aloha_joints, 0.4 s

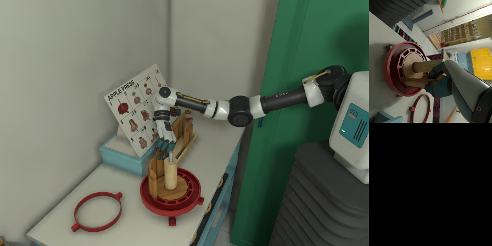R joints 52 28 52 65 -106 -127, 587 -361 1015, 46 21 -86, -40 92 1, 6, tips 15 36 124, 23 58 125, 6 57 125, -9 40 62, -19 37 57. Torso joints 453. Base. Camera 756 479 1727, -25 -80 -55, -96 28 3
[0.904, 0.480, 0.905, 1.142, -1.851, -2.222, 0.07, 0.015, 0.036, 0.124, 0.023, 0.058, 0.125, 0.006, 0.057, 0.125, -0.009, 0.040, 0.062, -0.019, 0.037, 0.057, 0.453, 0.000, 0.000, 0.000]

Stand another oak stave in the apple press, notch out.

[0.906, 0.474, 0.872, 1.129, -1.834, -2.250, 0.00, 0.018, 0.059, 0.115, 0.022, 0.049, 0.122, 0.006, 0.046, 0.120, -0.010, 0.040, 0.063, -0.019, 0.036, 0.058, 0.453, 0.000, 0.000, 0.000]
